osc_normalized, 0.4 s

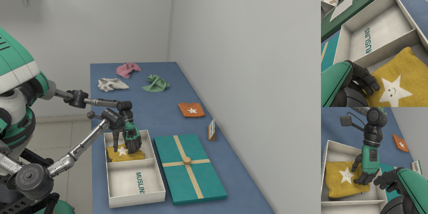R 541 -30 204, 0 0 -100, 30 95 0, 91, tips 15 -6 124, 21 100 126, 4 100 125, -12 101 121, -28 100 105. L 558 121 38, -1 0 -100, -47 89 0, 29, tips 15 -25 125, 21 -70 125, 4 -69 125, -13 -69 122, -28 -71 110. Base. Camera 680 -1005 990, 2 85 -52, 100 2 7

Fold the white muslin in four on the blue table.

[0.000, 0.000, 0.000, 0.000, 0.000, 0.000, -0.90, 0.000, 0.000, 0.000, 0.000, 0.000, 0.000, 0.000, 0.000, 0.000, 0.000, 0.000, 0.000, 0.000, 0.000, 0.000, 0.002, 0.018, 0.143, 0.000, 0.000, 0.000, 0.06, 0.000, 0.002, -0.006, 0.000, 0.002, 0.001, 0.000, -0.002, 0.001, 0.000, -0.014, 0.000, 0.000, -0.016, 0.000, 0.000, 0.000, 0.000]
